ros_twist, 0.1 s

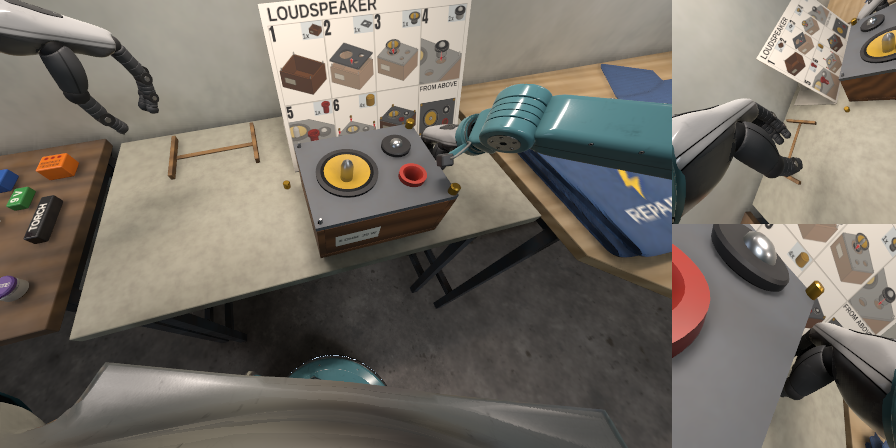R 600 -167 21, 0 -1 -100, 94 34 0, 12, tips 15 27 124, 15 66 126, 7 43 73. L 485 319 214, 0 0 -100, -94 34 0, 35, tips 15 -22 125, 21 -72 125, 4 -72 125. Base. Camera 197 5 427, 51 4 -86, 8 -100 0

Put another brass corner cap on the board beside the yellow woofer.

right_twist: {linear: {x: 0.000, y: 0.000, z: 0.000}, angular: {x: 0.00, y: 0.00, z: 0.00}}
right_gripper: {position: 0.006}
right_thumb: {thumb_x: 0.000, thumb_y: 0.010, thumb_z: 0.000}
right_index: {index_x: 0.000, index_y: -0.010, index_z: 0.001}
right_middle: {middle_x: 0.000, middle_y: 0.000, middle_z: 0.000}
left_twist: {linear: {x: 0.000, y: 0.000, z: 0.000}, angular: {x: 0.00, y: 0.00, z: 0.00}}
left_gripper: {position: 0.035}
left_thumb: {thumb_x: 0.000, thumb_y: 0.000, thumb_z: 0.000}
left_index: {index_x: 0.000, index_y: 0.000, index_z: 0.000}
left_middle: {middle_x: 0.000, middle_y: 0.000, middle_z: 0.000}
cmd_vel: {linear: {x: 0.000, y: 0.000}, angular: {z: 0.00}}
